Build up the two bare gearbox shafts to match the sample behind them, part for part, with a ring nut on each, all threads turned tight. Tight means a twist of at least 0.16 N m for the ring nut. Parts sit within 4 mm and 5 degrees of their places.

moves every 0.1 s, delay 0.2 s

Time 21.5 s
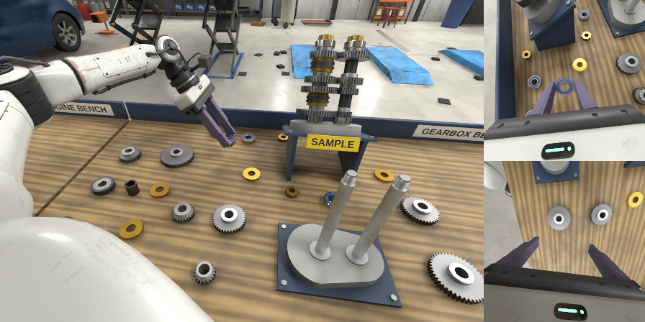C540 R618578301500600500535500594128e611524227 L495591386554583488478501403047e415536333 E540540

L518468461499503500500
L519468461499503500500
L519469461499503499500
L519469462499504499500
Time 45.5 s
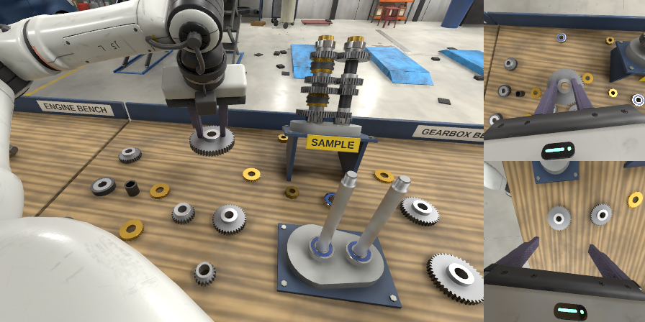C540 R618579301500600500535500594128e611524227 L488568359495589545600501509038e416523332 E540540

L537471467500506500500e536468504
L537471467501506499500e534460496
L536471467501506499500e533458491
L536473467501506500500e535464491
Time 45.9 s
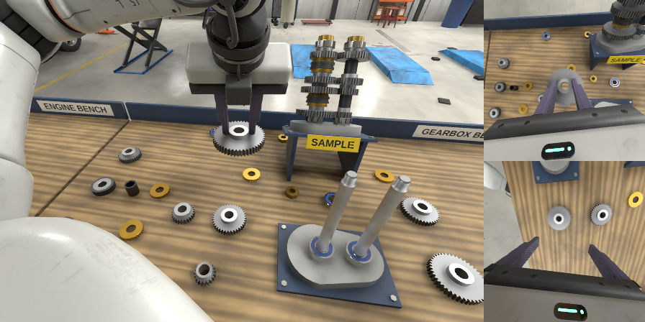C540 R618579301500600500535500594128e611524227 L503557345500589545600501500038e430512335 E540540

L537476466500507500500e535464486
L538480465500507499500e535468484
L539484464501507499500e538475484
L540490463501507499500e542482485
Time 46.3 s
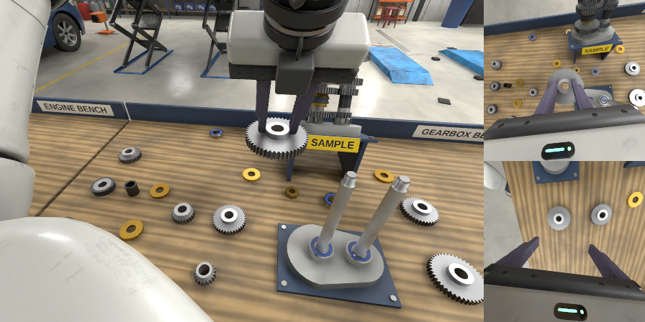C540 R618579301500600500535500594128e611524227 L519547330504589545599501490038e446495330 E540540

L539494464500506500500e541486485
L532497470500505500500e534490486
L524499477500504499500e524494489
L513499488e512497494
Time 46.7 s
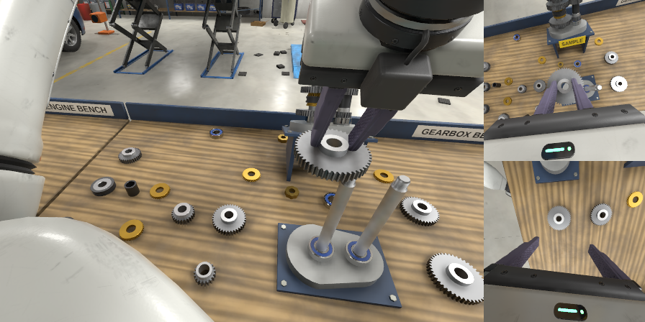C540 R618579301500600500535500594128e611524227 L536544315508589544598501481038e464487324 E540540

hold
hold
hold
hold
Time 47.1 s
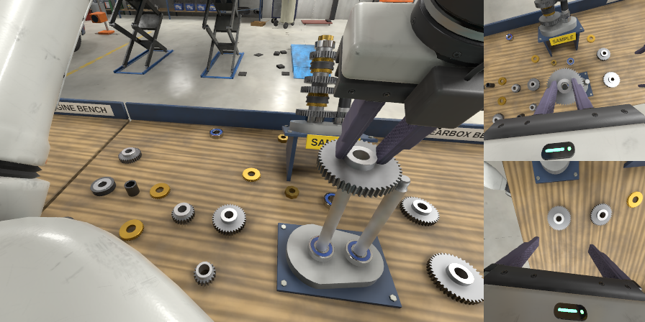C540 R618579301500600500535500594128e611524227 L541544310510589544598500478038e471485321 E540540

L500498499501500500500
hold
L499501499
L499506499
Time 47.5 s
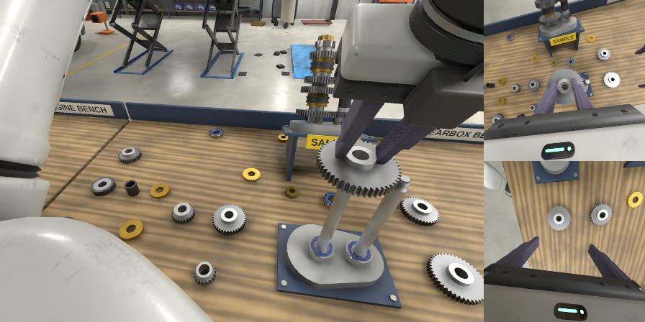C540 R618579301500600500535500594128e611524227 L541544310510589544598500478038e471485321 E540540

L499511500
L499513500
L499515499
L500516499
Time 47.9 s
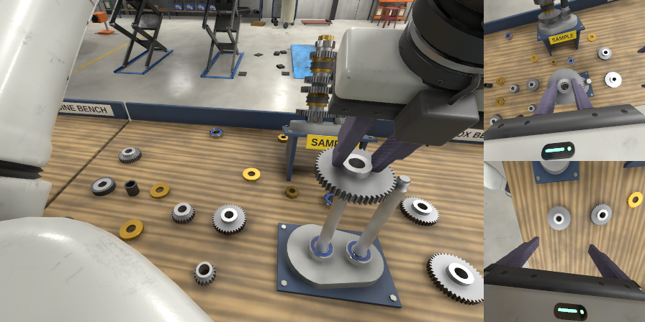C540 R618579301500600500535500594128e611524227 L541549311510589544598500478038e471486322 E540540

L499523498
L499530499
L500535499
L500537499
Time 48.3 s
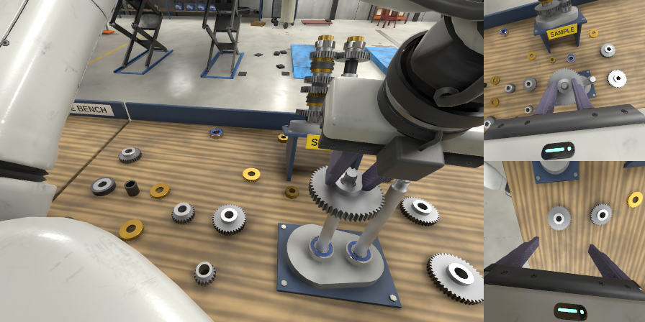C540 R618579301500600500535500594128e611524227 L540561310510589544598500478038e473490324 E540540

L500537499
L499537499e512513504
L500537499e512513504
L500536499e513515504
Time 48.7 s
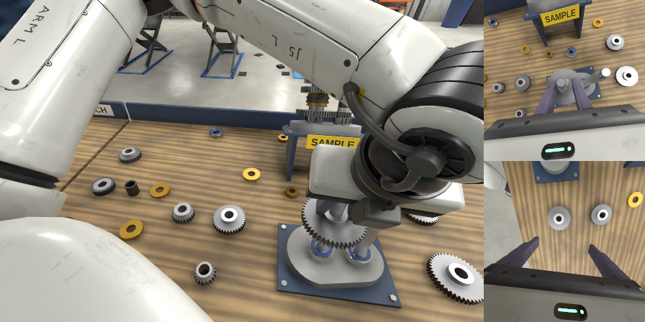C540 R618579301500600500535500594128e611524227 L541576310510589544598500478038e477495327 E540540

L500530499e511514503
L499521499e508510502
L500513500500500500510e504506501
L500505500500500500509e501501500
